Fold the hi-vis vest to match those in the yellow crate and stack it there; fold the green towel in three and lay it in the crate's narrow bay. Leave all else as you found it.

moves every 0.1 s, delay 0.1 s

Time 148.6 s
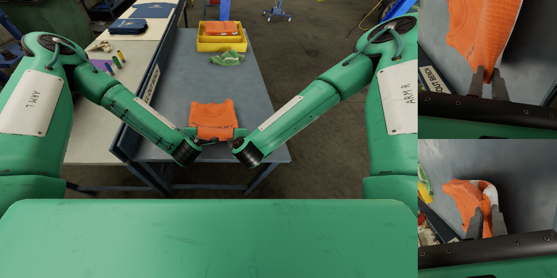C557 R531630340500568573500573432015e597536327 L485630340500569573499573431014e413545330 E500556

R500471507495500500500 L499471507494500500500
R499472507494500500500 L499472508494500500500e486474489
R499471508494500500500 L500471509494500500500e488474489
R500471509494500500500 L500471509494500500500e487475488
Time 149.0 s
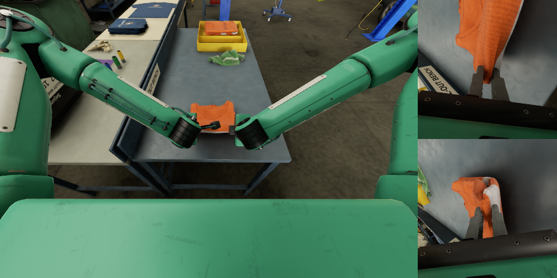C557 R532618343500574567500567426015e606527320 L485618343500574567500567426013e407533326 E500556

R501471509494500500500 L500471509494500500500
R500472508494500500500 L500472509495500500500
R500471508494500500500e507476484 L500472508495500500500
R500471508494500500500 L499471508494499500500
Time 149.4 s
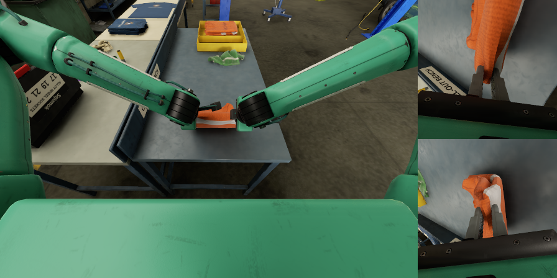C557 R532607347500579561500561421014e611516313 L485606347500580561499561420013e402524322 E500556

R500470506495500500500 L499471507494499500500
R500471506495500500500 L500471506494500500500
R500471506495500500500 L500471506495500500500
R500471506495500500500 L500471506495500500500e495487491
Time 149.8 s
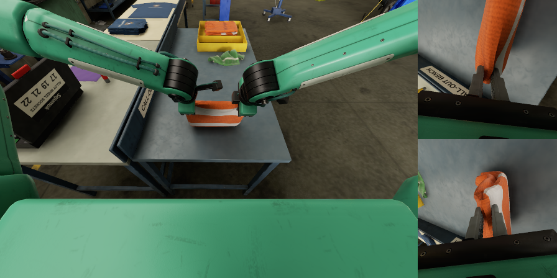C557 R532595351499584554500554416014e614508307 L485594351500584554500554416013e399517317 E500556

R500471505495500500500 L500471505495500500500e497487492
R500470505495500500500 L500470505495500500500e497489493
R500470505495500499500 L500470505495500500500e498491494
R500470505495500499500 L500470506495500500500e499492494
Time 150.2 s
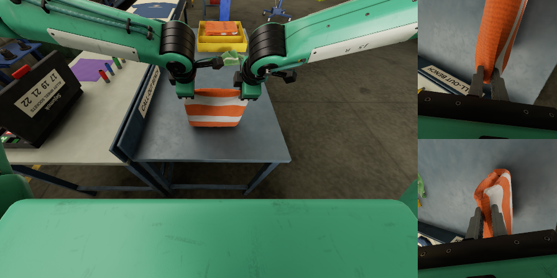C557 R532583353499588548500548412014e615504302 L485583354500588547500547412013e397512314 E500556

R500471505495500500500 L499470505495500500500e500492495
R500470505495500500500 L500471504495500500500
R500472504495500500500 L500472503495500500500
R500476502496500500500e497494497 L500476503496500500500
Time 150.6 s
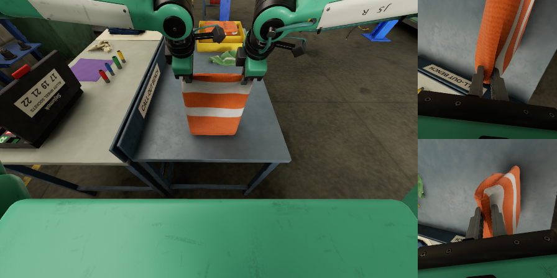C557 R532570356500591542500542409014e616500299 L485571356500591541499541409013e396508311 E500556

R500481502497500500500 L499481502497499500500
R499485501498500500500 L500486501498500500500
L500492500499500500500
R500497499
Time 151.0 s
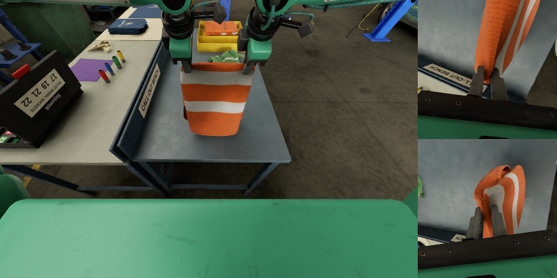C557 R532563357499592538500538408014e615498298 L485563358500593537499537407013e397506310 E500556

hold
hold
hold
R500495498e499497501 L499495498e501496500
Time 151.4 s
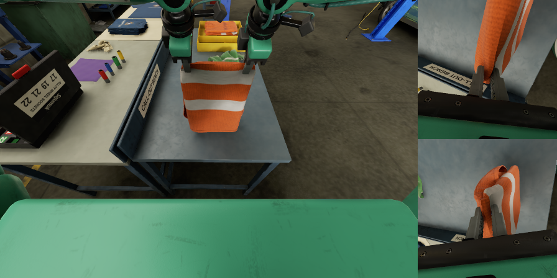C557 R532563357499592538500538408014e615498298 L485563358500593537500537407013e397506310 E500556

R500488498499500500500e499490501 L499488498e501489500
R500480498e499483502 L500480498e501482501
R500474499e499478502 L500474498e501478501
R500470499e499476501 L500470499e501476500
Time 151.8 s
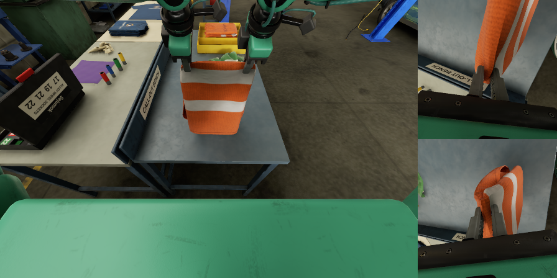C557 R532563357499593537500537407014e615499297 L485563358500593537500537407013e397507309 E500556

R500474499e499478501 L499474499e501478501
R500477499e499479502 L500477499e501480501
R500479499e499480502 L500479499e501481502
R499477498e499480502 L500477499e501480501
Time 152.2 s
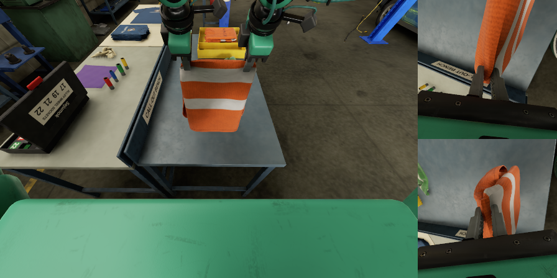C557 R532562357499593537500537407014e615499297 L485562358500593537500537407013e397506309 E500556

R499478498e499480502 L499478498e501480501
R500481498e499481503 L499481498e501481502
R500487498e499484503 L500487498e501485503
Re499493503
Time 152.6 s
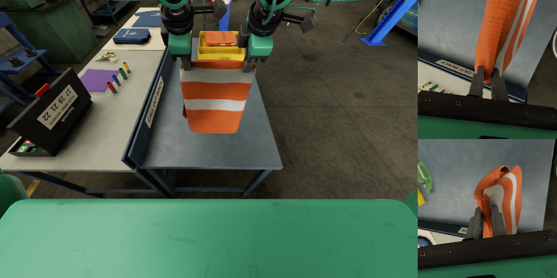C557 R532562357499593538500538407014e615499297 L485562358500593537500537407013e397506309 E500556

R500499499
hold
hold
L499498498
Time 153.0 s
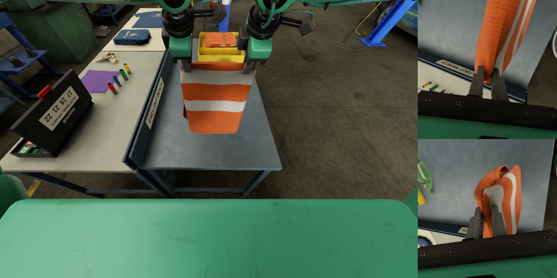C557 R532563357499593537500537407014e615498297 L485563358500593537500537407013e397506309 E500556

hold
B500498500
B500492500
B501482500
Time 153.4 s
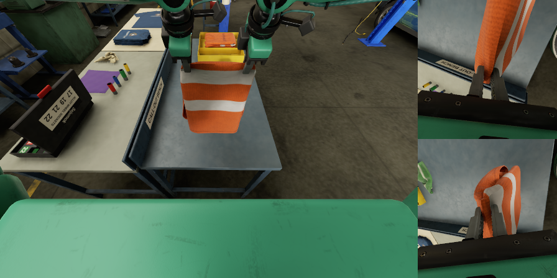C557 R532563357500593538500538407014e615498298 L485563358500593537500537407013e397506310 E500556

B502471500
B503460500
B503451500
B504444500
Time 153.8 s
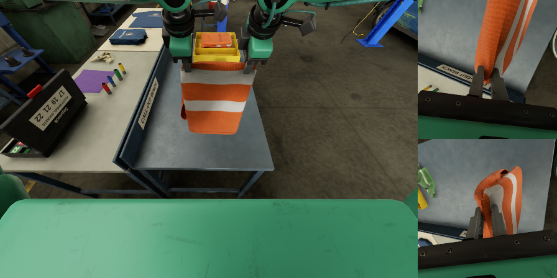C557 R532563357500593538500538407014e614498297 L486563358500593537500537407013e396506310 E500556

B504439500
B504435500
B504432500
B505431500
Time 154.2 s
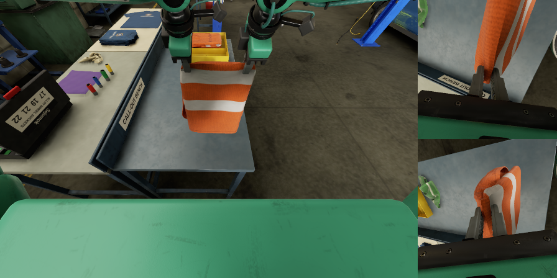C557 R532563357500593537500537407014e612498297 L485563358500593537500537407013e394506309 E500556

B505432500
B504435500
B504440500
B504446500
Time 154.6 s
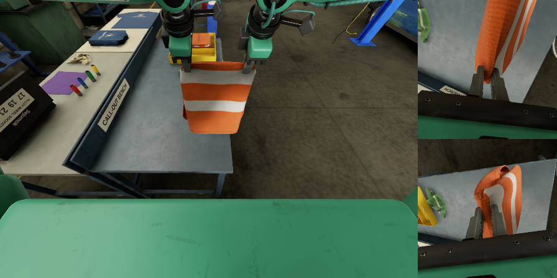C557 R532563357499593537500537407014e611498297 L485563358500593537500537407013e393506309 E500556

B503455500
B502464499
B501474500
B501484500
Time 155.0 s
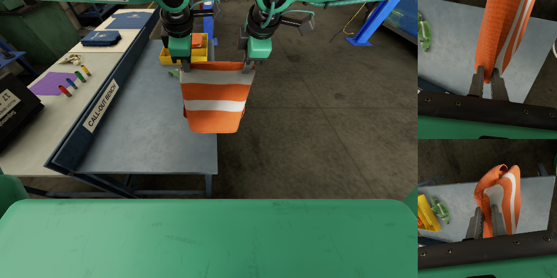C557 R531563357499593537500537407014e612498297 L485563358500593537500537407013e394506309 E500556

B500494501
B500496505
B500492512
B501485519
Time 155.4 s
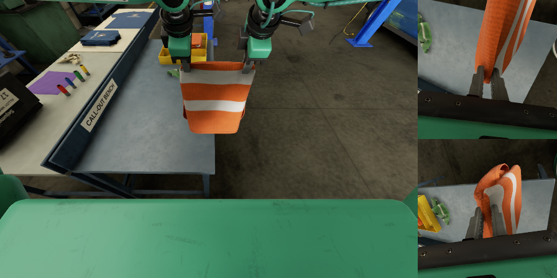C557 R531563357500593538500538407014e615498297 L485563358500593537500537407013e397506310 E500556

B501479526
B501474533
B501469540
B501465545
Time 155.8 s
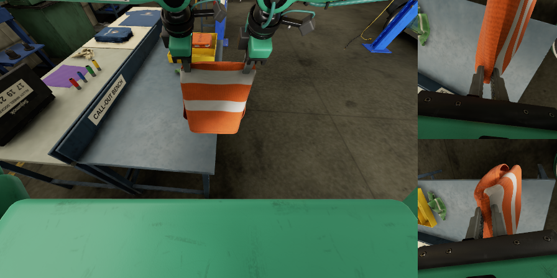C557 R532563357499593537500537407014e615498296 L485563358500593537499537407012e397506311 E500556

B502460552
B502456557
B503451563
B503448567
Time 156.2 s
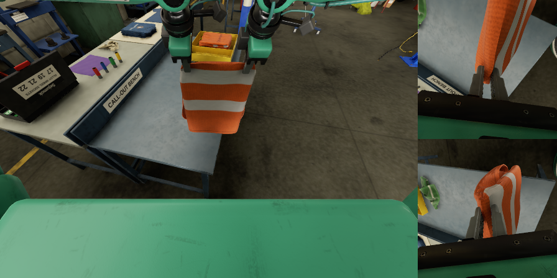C557 R532563357500593537500537407014e615498295 L485563358500593537500537407012e397506312 E500556

B504444572
B504441576
B504440579
B504438582
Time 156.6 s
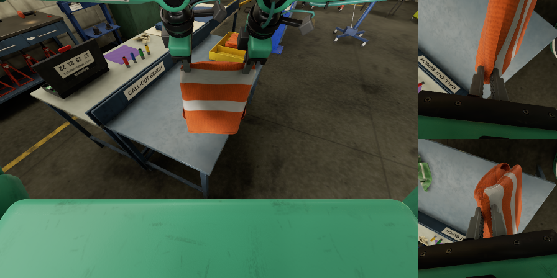C557 R532563357500593537500537407014e614498295 L485563358500593537499537407012e396506313 E500556

B505436583
B505433586
R501499499501499500500 B506432587
B505433587
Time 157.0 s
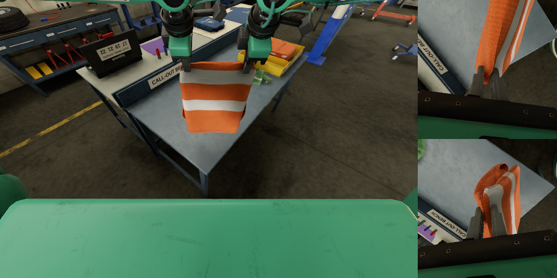C557 R532563357500593537500537407013e614498294 L485563358500593537499537407012e397506313 E500556

B505433587
B505434587
B506435585
B505436583
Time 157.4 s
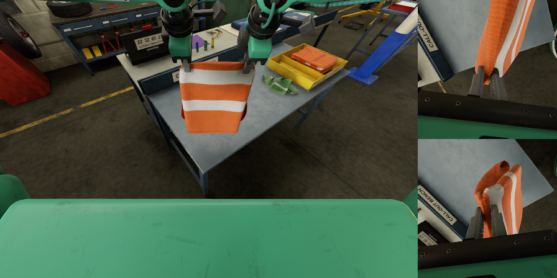C557 R532563357499593538500538407013e614498294 L485563358500593537499537407011e396506313 E500556

B504438580
B504440578
B504443574
B503447568
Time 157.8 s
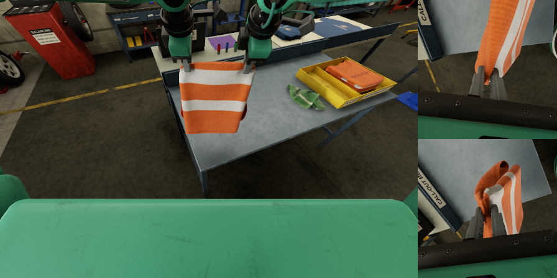C557 R532563357499593538500538407013e614498295 L485563358500593537499537407011e396506313 E500556

B503449565
B503454559
B502459554
B502463549
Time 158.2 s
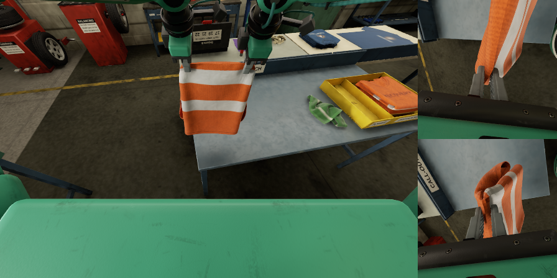C557 R532563357499593538500538407013e614498295 L485563358500593537499537407011e396506312 E500556

B501467542
B501472535
B500477529
B501484522
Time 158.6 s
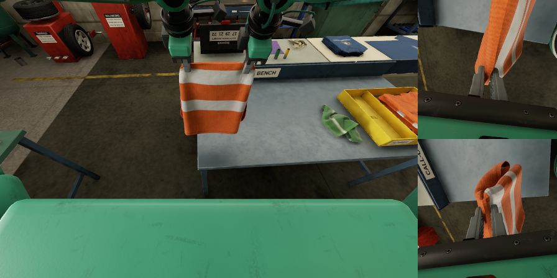C557 R532563357499593538500538407013e615498296 L485563358500593537499537407011e396506311 E500556

B500489515
B500494507
R498499499
hold
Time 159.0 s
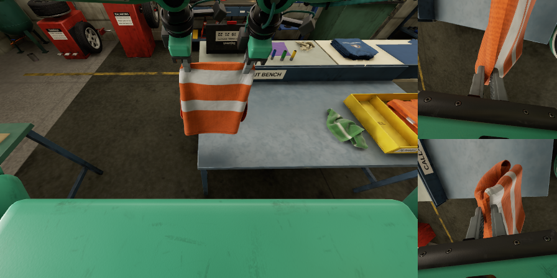C557 R532563357499593538500538407013e615498297 L485563358500593537499537407011e397506309 E500556

hold
hold
hold
B500498500
B501495500
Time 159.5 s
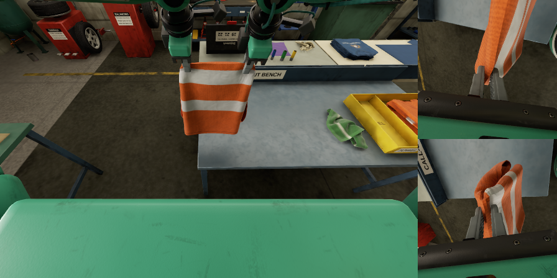C557 R532563357499593538500538407013e615498297 L485563358500593537499537407011e397506309 E500556

B501491500
B501487500
B502483500
B503479500
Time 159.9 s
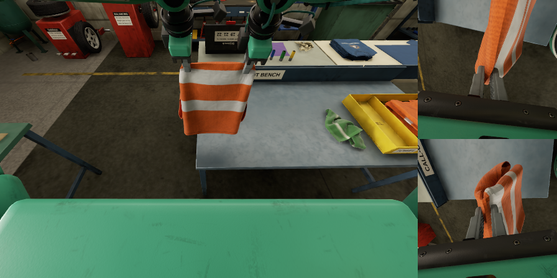C557 R532563357499593538500538407013e616498297 L485563358500593537500537407011e398506309 E500556

B503475501
B503471501
B503468500
B504465500
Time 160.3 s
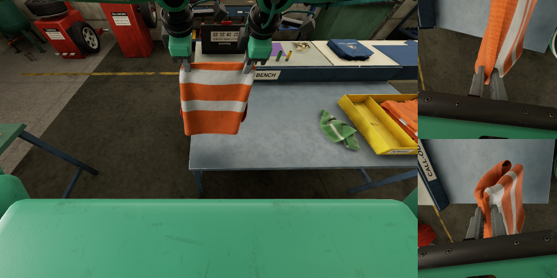C557 R532563357499593538500538407013e616498297 L485563358500593537500537407011e397506309 E500556

B504461500
B505458501
B505454501
B505451501
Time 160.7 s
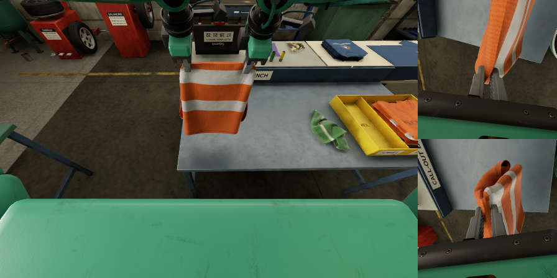C557 R532563357499593538500538407013e616498297 L485563358500593537500537407011e397506310 E500556

B505448500
B506446500
B507443500
B507440501
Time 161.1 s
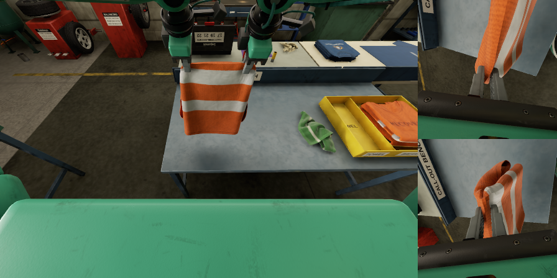C557 R532563357499593538500538407013e616498298 L485563358500593537499537407011e397506310 E500556

B507438501
B507435501
B507434500
B507432500
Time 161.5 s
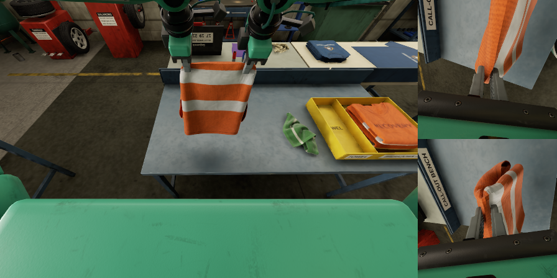C557 R532563357499593538500538407013e615498297 L485563358500593537499537407011e397506309 E500556

B508430501
B508428501
B508426501
B508425501
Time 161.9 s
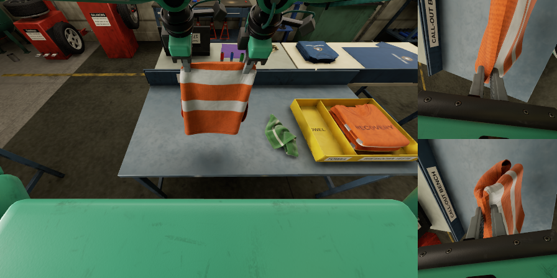C557 R532563357499593538500538407013e616498298 L485563358500593537499537407011e397506310 E500556

B508424501
B508424500
B508422500
B509423501
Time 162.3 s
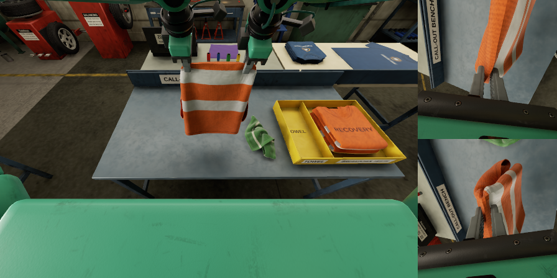C557 R532563357499593538500538407013e616498297 L485563358500593537499537407011e397506309 E500556

B509421501
B509422501
B508421501
B508422501
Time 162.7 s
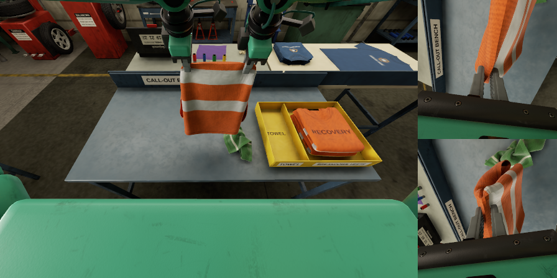C557 R532563357499593538500538407013e616498297 L485563358500593537499537407011e397506309 E500556

B508423501
B509423501
B509425501
B508426500
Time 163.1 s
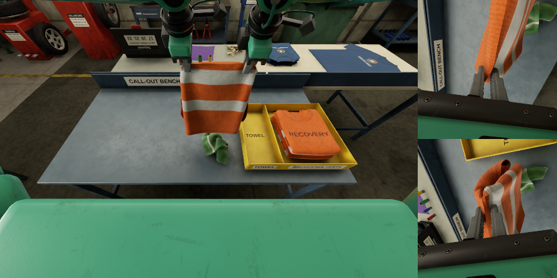C557 R532563357499592538500538407013e615498298 L485563358500593537499537407011e397506310 E500556

B508427500
B508427501
B508429501
B507432501
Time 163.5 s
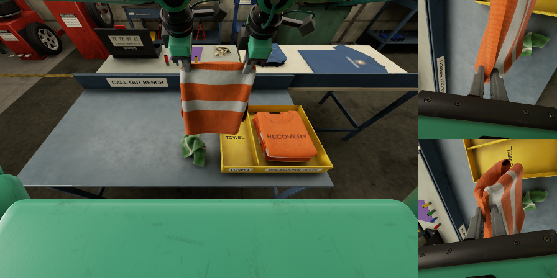C557 R532563357499593538500538407013e615498297 L485563358500593537499537407011e397506310 E500556

B507433500
B507435501
B507438501
B507441501
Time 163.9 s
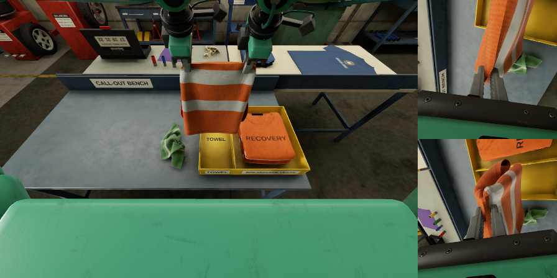C557 R532563357499593538500538407013e615498297 L485563358500593537499537407011e397506309 E500556

B506444500
B506445500
B506449500
B506451501
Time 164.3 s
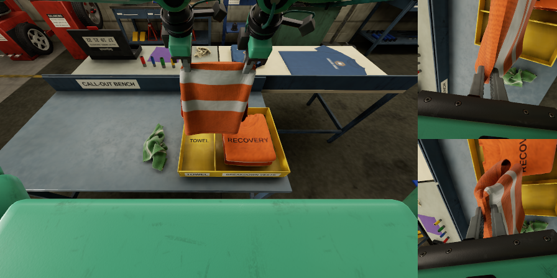C557 R532563357499593538500538407013e615498297 L485563358500593537499537407011e396506309 E500556

B505455501
B504458500
B504461500
B504465501
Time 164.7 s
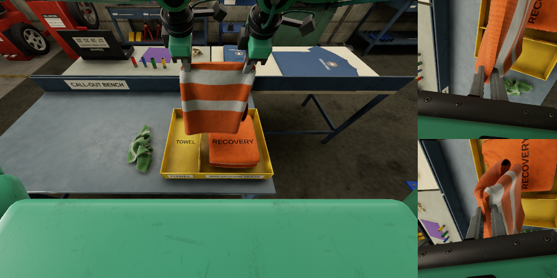C557 R532563357499593538500538407013e615498297 L485563358500593537499537407011e397506309 E500556

B503469501
B503472500
B503476500
B502480500
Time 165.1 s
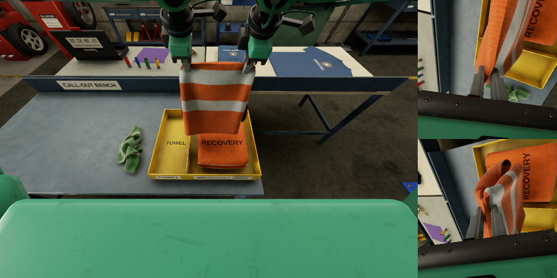C557 R532563357499593538500538407013e615498297 L485563358500593537499537407011e396506309 E500556

B501484500
B501487500
B501491500
B501495500
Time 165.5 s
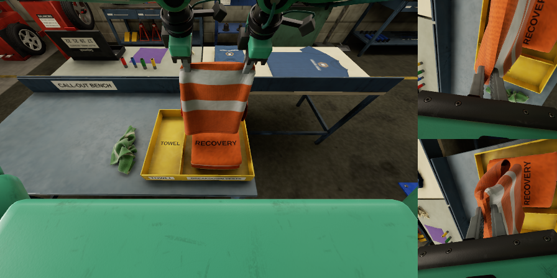C557 R532563357499593538500538407013e615498297 L485563358500593537499537407011e396506309 E500556

hold
hold
hold
hold
